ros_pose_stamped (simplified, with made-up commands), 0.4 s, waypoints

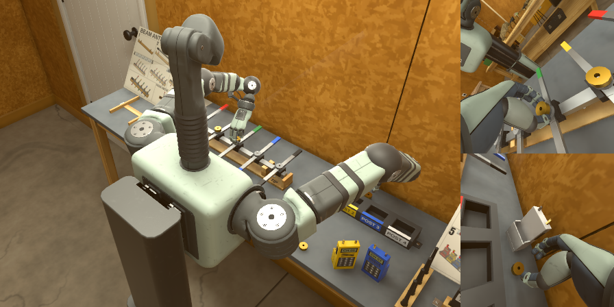R 645 -198 64, -6 8 -99, 76 65 1, 35, tips 12 15 104, 20 63 105, 6 63 105, -9 34 55. L 499 281 92, 0 -2 -100, 95 30 0, 19, tips 12 -23 104, 20 -56 105, 5 -55 105, -9 -36 47. Base. Camera -374 -527 1031, 55 53 -65, 69 -73 -2
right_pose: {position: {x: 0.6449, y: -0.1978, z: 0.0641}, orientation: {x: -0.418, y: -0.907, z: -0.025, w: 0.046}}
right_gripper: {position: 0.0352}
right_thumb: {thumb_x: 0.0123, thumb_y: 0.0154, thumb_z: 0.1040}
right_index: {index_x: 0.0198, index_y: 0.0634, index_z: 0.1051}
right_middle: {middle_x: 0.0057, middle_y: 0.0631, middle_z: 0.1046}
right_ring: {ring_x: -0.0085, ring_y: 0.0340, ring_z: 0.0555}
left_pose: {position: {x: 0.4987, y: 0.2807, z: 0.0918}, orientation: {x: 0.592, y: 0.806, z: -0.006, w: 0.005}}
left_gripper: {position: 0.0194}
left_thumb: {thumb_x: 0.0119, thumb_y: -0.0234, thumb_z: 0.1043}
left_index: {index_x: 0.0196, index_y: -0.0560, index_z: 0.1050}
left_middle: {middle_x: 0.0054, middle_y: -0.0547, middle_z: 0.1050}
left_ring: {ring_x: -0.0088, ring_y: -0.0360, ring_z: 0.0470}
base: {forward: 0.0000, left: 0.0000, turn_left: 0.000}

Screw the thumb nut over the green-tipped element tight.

right_pose: {position: {x: 0.6447, y: -0.1973, z: 0.0645}, orientation: {x: -0.418, y: -0.907, z: -0.025, w: 0.046}}
right_gripper: {position: 0.0350}
right_thumb: {thumb_x: 0.0124, thumb_y: 0.0153, thumb_z: 0.1040}
right_index: {index_x: 0.0198, index_y: 0.0635, index_z: 0.1051}
right_middle: {middle_x: 0.0057, middle_y: 0.0635, middle_z: 0.1046}
right_ring: {ring_x: -0.0086, ring_y: 0.0340, ring_z: 0.0556}
left_pose: {position: {x: 0.4986, y: 0.2819, z: 0.0912}, orientation: {x: 0.666, y: 0.746, z: -0.007, w: 0.001}}
left_gripper: {position: 0.0212}
left_thumb: {thumb_x: 0.0121, thumb_y: -0.0230, thumb_z: 0.1048}
left_index: {index_x: 0.0198, index_y: -0.0580, index_z: 0.1053}
left_middle: {middle_x: 0.0054, middle_y: -0.0557, middle_z: 0.1050}
left_ring: {ring_x: -0.0088, ring_y: -0.0360, ring_z: 0.0469}
base: {forward: 0.0000, left: -0.0001, turn_left: 0.000}
